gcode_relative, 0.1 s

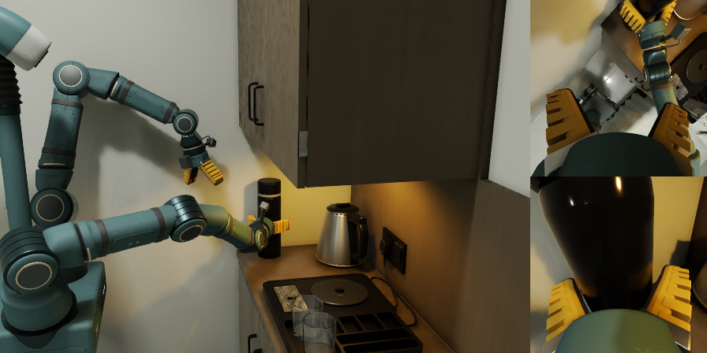R 701 341 118, 49 87 -1, 87 -49 0, 86. L 482 266 279, 25 -1 -97, 59 -79 16, 87. Camera 341 -1384 733, 19 95 -25, 98 -20 0

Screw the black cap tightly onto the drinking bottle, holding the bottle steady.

T1 G91 G1 X-0.1 Y0.0 Z0.6 A0.0 B0.0 C0.0 S87.2
T2 G91 G1 X0.0 Y0.0 Z0.0 A0.0 B0.0 C0.0 S87.2
